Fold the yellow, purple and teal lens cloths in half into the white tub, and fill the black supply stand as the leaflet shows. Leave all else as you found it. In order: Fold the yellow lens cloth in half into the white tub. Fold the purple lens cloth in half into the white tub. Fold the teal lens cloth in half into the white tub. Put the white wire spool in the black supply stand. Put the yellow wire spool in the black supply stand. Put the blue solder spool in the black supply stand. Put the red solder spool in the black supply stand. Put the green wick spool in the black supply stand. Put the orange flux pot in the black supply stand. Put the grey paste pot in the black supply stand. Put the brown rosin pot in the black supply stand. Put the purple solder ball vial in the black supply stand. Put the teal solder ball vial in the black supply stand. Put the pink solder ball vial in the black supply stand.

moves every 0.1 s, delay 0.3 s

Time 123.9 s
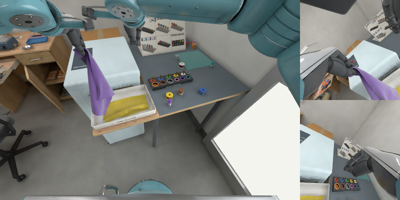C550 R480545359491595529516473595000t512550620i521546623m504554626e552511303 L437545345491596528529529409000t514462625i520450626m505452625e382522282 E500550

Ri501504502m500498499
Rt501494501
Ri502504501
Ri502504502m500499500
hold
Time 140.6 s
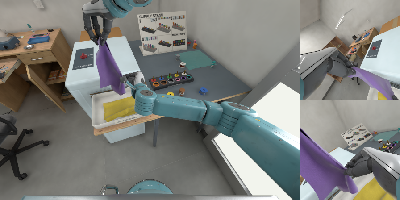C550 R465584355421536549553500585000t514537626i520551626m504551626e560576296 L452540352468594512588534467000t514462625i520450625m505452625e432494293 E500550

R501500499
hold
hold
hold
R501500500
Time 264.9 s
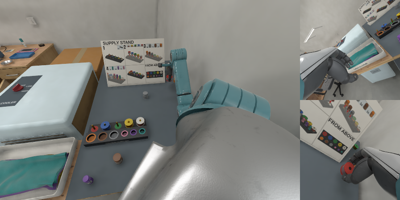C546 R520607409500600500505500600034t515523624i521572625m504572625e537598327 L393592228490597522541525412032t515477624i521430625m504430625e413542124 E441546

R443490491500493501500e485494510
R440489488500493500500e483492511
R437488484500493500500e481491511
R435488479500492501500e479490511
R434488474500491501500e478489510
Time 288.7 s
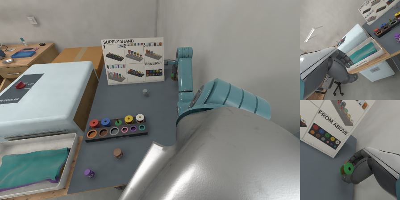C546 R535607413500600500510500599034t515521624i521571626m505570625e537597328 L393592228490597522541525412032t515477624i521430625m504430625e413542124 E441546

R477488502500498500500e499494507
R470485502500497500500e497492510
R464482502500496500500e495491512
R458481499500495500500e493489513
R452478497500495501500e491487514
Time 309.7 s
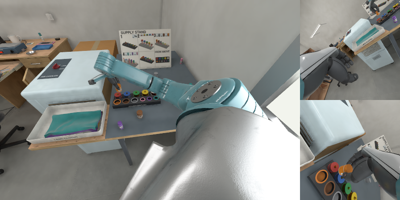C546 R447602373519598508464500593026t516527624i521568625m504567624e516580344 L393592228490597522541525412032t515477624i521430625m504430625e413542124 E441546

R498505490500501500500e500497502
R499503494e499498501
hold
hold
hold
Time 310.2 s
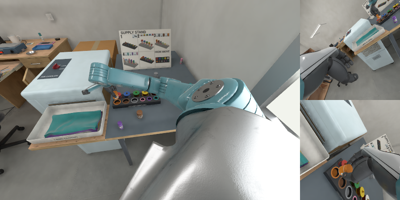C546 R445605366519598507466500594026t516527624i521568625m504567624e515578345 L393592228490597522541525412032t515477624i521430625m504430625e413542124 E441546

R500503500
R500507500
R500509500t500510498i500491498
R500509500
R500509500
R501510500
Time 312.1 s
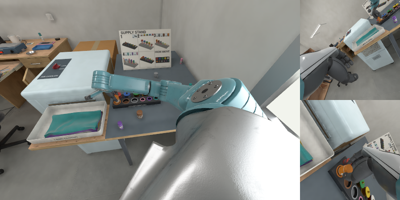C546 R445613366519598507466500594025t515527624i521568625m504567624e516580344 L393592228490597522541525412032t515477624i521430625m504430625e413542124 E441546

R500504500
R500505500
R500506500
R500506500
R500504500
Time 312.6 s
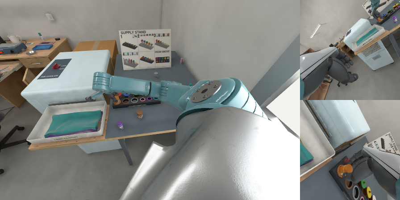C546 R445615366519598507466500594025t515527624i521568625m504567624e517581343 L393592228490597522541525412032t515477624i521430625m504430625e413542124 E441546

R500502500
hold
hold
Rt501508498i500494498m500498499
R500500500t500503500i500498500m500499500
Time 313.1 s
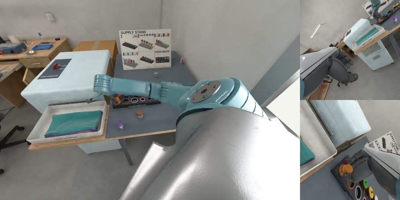C546 R445617366519598507466500594025t515527624i521568625m504567624e517582343 L393592228490597522541525412032t515477624i521430625m504430625e413542124 E441546

Rt500499500i500501500m500501500
Rt500499500i500501500m500502500
Rt500498500i500502500m500502500
Rt500498500i500502500m500503500
Rt500497500i500503500m500503500
Rt500496500
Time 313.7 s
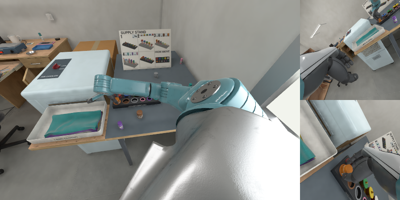C546 R445617366519598507466500594029t515525624i521569625m504569624e517582343 L393592228490597522541525412032t515477624i521430625m504430625e413542124 E441546

Ri500502500m500502501
hold
hold
Rm500501500
hold
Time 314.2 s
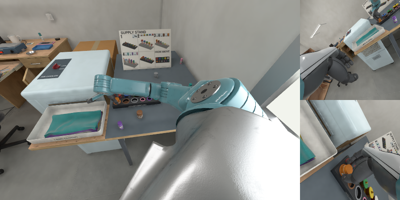C546 R445617366519598507466500594037t515521624i521573625m504573625e517582343 L393592228490597522541525412032t515477624i521430625m504430625e413542124 E441546

hold
R500491500t501495500i500505500m500505500
R501482501
R506478507499501502500
R512479514498501503500
R519485522498501504500t500499500
R523492527498502505500
R525496530499503506500e533487508
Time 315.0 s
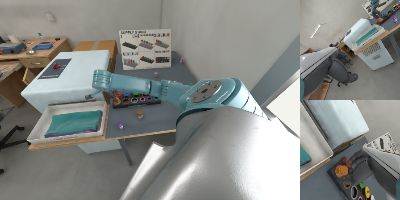C546 R447610368517598506467500594047t515516624i521578625m504578625e519579345 L393592228490597523541525412032t515477624i521430625m504430625e413542124 E441546

R526497530499503506500
R526498530498502505500
R526499530498502505500
R526499531499502504500
R526499530499502504500
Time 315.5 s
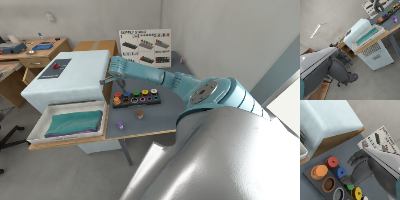C546 R460606384507600502470500596047t515516624i521578625m504578625e536572349 L393592228490597523541525412032t515477624i521430625m504430625e413542124 E441546

R525499530499503503500
R525499530500503502500
R525500530500502501500
R526500530500502501500
R526501530500503501500
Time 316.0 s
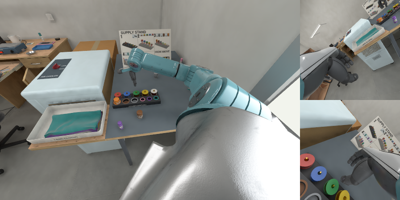C546 R474606401501600500475500597047t515516624i521578625m504578625e548565350 L393592228490597523541525412032t515477624i521430625m504430625e413542124 E441546

R525501529500503500500
R525502529500503500500
R525502530501503500500e502492502
R526502530501503500500
R525502529
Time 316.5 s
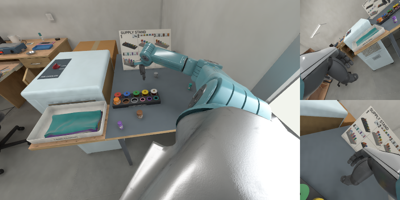C546 R486606415500600499479501598047t515516624i521578625m504578625e552560350 L393592228490597523541525412032t515477624i521430625m504430625e413542124 E441546

R525504529500502500500
R524506529500503499500
R522511527
R519516524501502500500
R512522516501501500500
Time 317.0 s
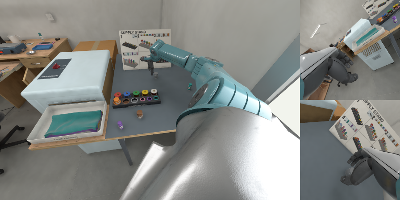C546 R500608433500600499484501599047t515516624i521578625m504578625e549560351 L393592228490597522541525412032t515477624i521430625m504430625e413542124 E441546

R505524508
R501520503
R500514501
R500507500
R500503500
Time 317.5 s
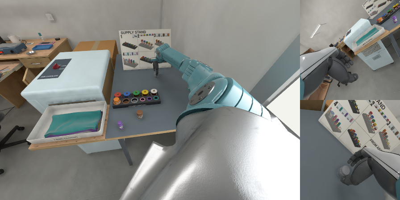C546 R506618440500600499485501599047t515516624i521578625m504578625e542564351 L393592228490597522541525412032t515477624i521430625m504430625e413542124 E441546

hold
hold
Rt500503500i500497500m500497500
Rt500508500i500492500m500492500
Rt500512500i500488500m500488500
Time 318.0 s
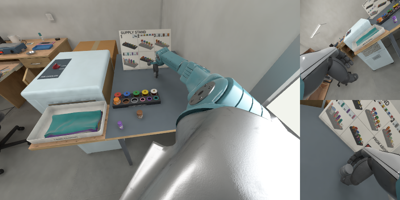C546 R506620440500600500485500599047t515516624i521578625m504578625e541565351 L393592228490597522541525412032t515477624i521430625m504430625e413542124 E441546

Rt500505500i500495500m500495500
Rt500504499i500498499
Rt500507498i500496499m500499499
Rt501511498i500493499m500496499
Rt500507499i500494499m500497499
hold
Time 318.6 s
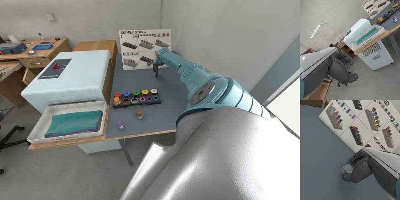C546 R506620440500600500485500599030t515525624i521569625m504570625e541565351 L393592228490597522541525412032t515477624i521430625m504430625e413542124 E441546

Rt501507499i499493499m500498500
Ri499494499
R500499500
R500494499t501509498i500494498m500498499
R499487499
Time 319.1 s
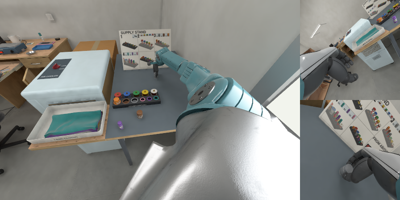C546 R506620440500600500485500599026t515527624i521568625m504568625e541565351 L393592228490597522541525412032t515477624i521430625m504430625e413542124 E441546

R499482498
R497479496
R496479493
R495480491
R495483490
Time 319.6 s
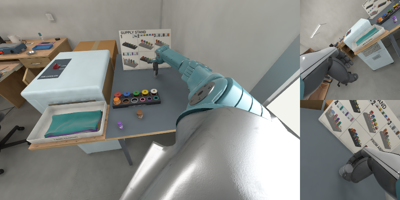C546 R506615439500600500485500599026t515527624i522568625m504567625e544562351 L393592228490597522541525412032t515477624i521430625m504430625e413542124 E441546

R494487490
R494490491
R496493493
R498496496
hold
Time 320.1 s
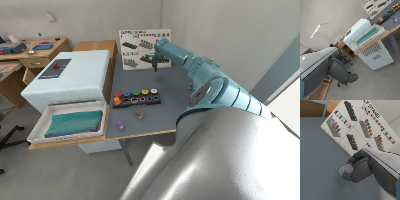C546 R503605434500600500485500599026t515527624i522568625m504567625e550559351 L393592228490597522541525412032t515477624i521430625m504430625e413542124 E441546

hold
hold
hold
Rm501496499
B499504500
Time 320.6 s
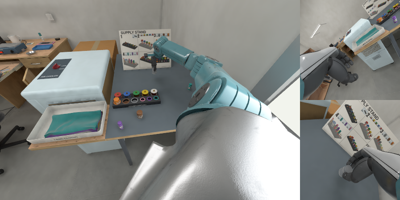C546 R502604433500600500485500599024t516528624i522566624m503568625e550558351 L393592228490597522541525412032t515477624i521430625m504430625e413542124 E441546

Ri499496500m501495499 B497515500
B494531500
Rt500508498 B492543500
Rt500509498 B490549500
B490548500
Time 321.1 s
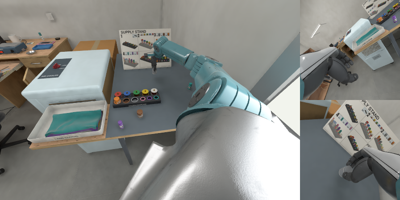C546 R502605433500600499485501599024t516528624i521565625m504568625e550558350 L393592228489597522541524412032t515477624i521430625m504430625e413542123 E441546

B492539500
Ri500495499 B495525501
Ri500495498
hold
Rt501510497m500495498
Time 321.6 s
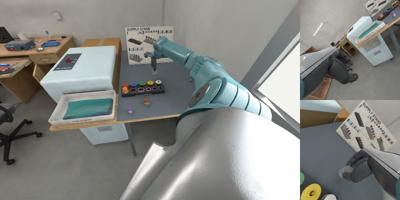C546 R502604433500600500485500599024t516528624i521565625m504568625e550558351 L393593228490597523541525412032t515477624i521430625m504430625e413542124 E441546

hold
hold
hold
hold
R500508502
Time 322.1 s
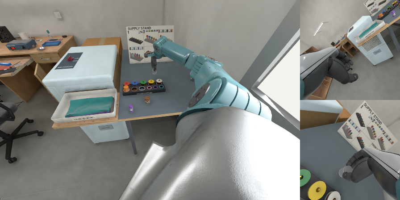C546 R502604433500600500485500599023t516528624i521565625m504568625e550558351 L393592228490597523541525412032t515477624i521430625m504430625e413542124 E441546

R499515502
R499521503
R500522504
R500520503
R500516502
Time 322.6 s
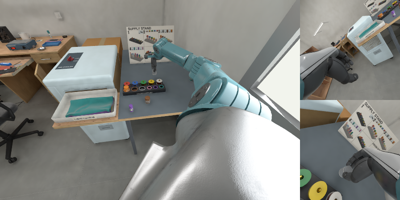C546 R502608434500600500485500599023t516528624i521565625m504568625e548561351 L393592228490597522541525412032t515477624i521430625m504430625e413542124 E441546

R500513501
R500510501
R499506500t499511498m501494499
R500503500
hold
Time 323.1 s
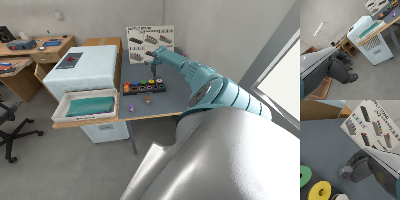C546 R502618435500600500485500599023t516528624i521565625m504568625e545565350 L393592228490597522541525412032t515477624i521430625m504430625e413542124 E441546

hold
hold
Rt500505499i500498500m500497499
Rt500500499i499500500m500499500
Rt500499500i500501500m500501500
Rt500499500i500502500m500502500
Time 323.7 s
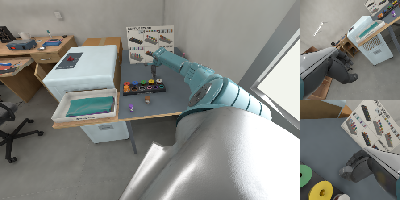C546 R502619435500600500485500599023t516528624i521565625m504568626e545565350 L393592228490597522541525412032t515477624i521430625m504430625e413542124 E441546

Rt500498500i500503500m500503500
R500501500t500498500i500503500m500503500
Rt500491500i500509500m500508500
Ri500509500
hold
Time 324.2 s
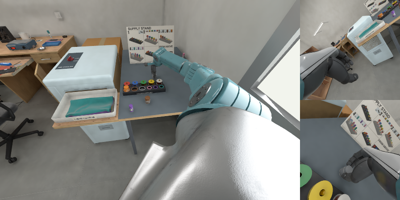C546 R502619435500600500485500599030t516525624i521568625m504571626e545565350 L393592228490597522541525412032t515477624i521430625m504430625e413542124 E441546

Rm500501499
hold
Ri500500501
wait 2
R500501500
R501503500
R502504499
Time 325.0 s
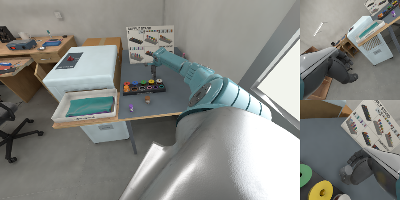C546 R502619435500600500485500599045t516517624i521577626m504577625e545565350 L393592228490597522541525412032t515477624i521430625m504430625e413542124 E441546

R502504499
R501503500
R501503500
hold
hold
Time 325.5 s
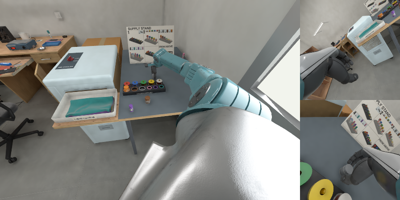C546 R502621435500600500485500599045t516517624i521577626m504577625e546566350 L393592228490597522541525412032t515477624i521430625m504430625e413542124 E441546

hold
Rt500506500i500493499m500495500
Rt500511500i500488499m500490500
Rt500511500i500489500m500489501
Rt499504500i500496500m500496500
Rt500498500i500501500m500496500
Rt500504499i500497499m500500499
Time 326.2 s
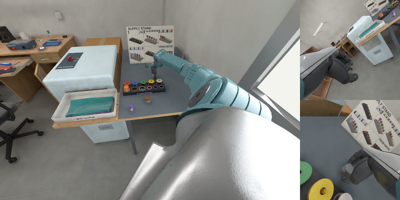C546 R503621435500600500485500599031t516523624i521569625m504571625e546566350 L393592228490597522541525412032t515477624i521430625m504430625e413542124 E441546

Rt501509498i499493498m500498499
Rt501511497i499492498m500498499
Rt500508498i500494498
Ri500494499
hold
hold
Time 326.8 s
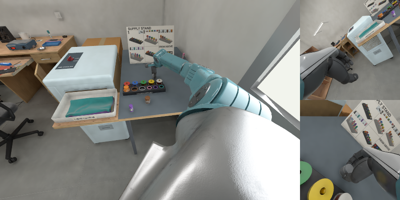C546 R503621435500600500485500599026t515526624i521567625m504567625e546566350 L393592228490597522541525412032t515477624i521430625m504430625e413542124 E441546

hold
hold
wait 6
R500499500
R500497500
R500495500
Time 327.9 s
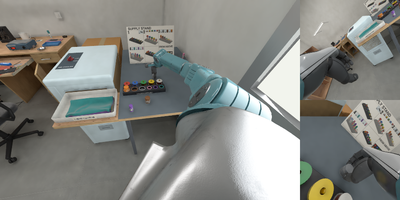C546 R503621435500600500485500599026t515526624i521567625m504567625e546566350 L393592228490597522541525412032t515477624i521430625m504430625e413542124 E441546

R500493500
R500491500
R500489500
R500487500
R500486500
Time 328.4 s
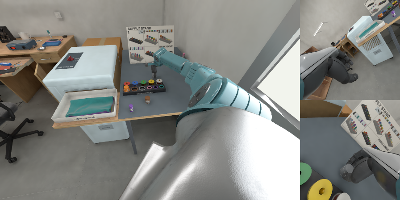C546 R503618435500600500485500599026t515526624i521567625m504567625e546565350 L393592228490597522541525412032t515477624i521430625m504430625e413542124 E441546

R500490500
hold
hold
hold
R499495499500498500500
